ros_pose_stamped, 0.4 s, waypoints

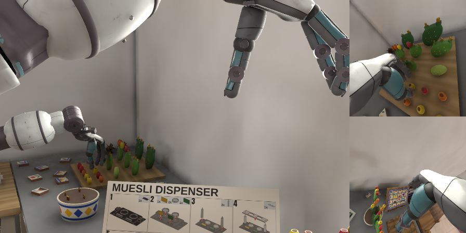R 697 -651 560, 8 -6 -99, 80 -59 10, 119, tips 21 -14 152, 30 130 154, 6 130 155. L 608 541 66, 0 1 -100, -69 -72 -1, 33, tips 21 -31 154, 34 -85 155, 9 -85 155. Camera 363 -1115 629, 34 92 -21, 94 -35 1
right_pose: {position: {x: 0.6967, y: -0.6514, z: 0.5600}, orientation: {x: 0.893, y: 0.448, z: 0.023, w: 0.046}}
right_gripper: {position: 0.1190}
right_thumb: {thumb_x: 0.0213, thumb_y: -0.0136, thumb_z: 0.1519}
right_index: {index_x: 0.0299, index_y: 0.1296, index_z: 0.1536}
right_middle: {middle_x: 0.0057, middle_y: 0.1303, middle_z: 0.1545}
left_pose: {position: {x: 0.6080, y: 0.5408, z: 0.0664}, orientation: {x: -0.928, y: 0.373, z: 0.002, w: 0.004}}
left_gripper: {position: 0.0331}
left_thumb: {thumb_x: 0.0215, thumb_y: -0.0314, thumb_z: 0.1535}
left_index: {index_x: 0.0340, index_y: -0.0848, index_z: 0.1546}
left_middle: {middle_x: 0.0091, middle_y: -0.0851, middle_z: 0.1547}

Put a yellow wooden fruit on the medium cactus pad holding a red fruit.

right_pose: {position: {x: 0.6966, y: -0.6514, z: 0.5600}, orientation: {x: 0.893, y: 0.448, z: 0.023, w: 0.046}}
right_thumb: {thumb_x: 0.0212, thumb_y: -0.0135, thumb_z: 0.1519}
right_index: {index_x: 0.0300, index_y: 0.1295, index_z: 0.1536}
right_middle: {middle_x: 0.0057, middle_y: 0.1302, middle_z: 0.1545}
left_pose: {position: {x: 0.6066, y: 0.5402, z: 0.0509}, orientation: {x: -0.928, y: 0.373, z: 0.002, w: 0.004}}
left_gripper: {position: 0.0212}
left_thumb: {thumb_x: 0.0215, thumb_y: -0.0374, thumb_z: 0.1535}
left_index: {index_x: 0.0340, index_y: -0.0798, index_z: 0.1546}
left_middle: {middle_x: 0.0091, middle_y: -0.0791, middle_z: 0.1547}
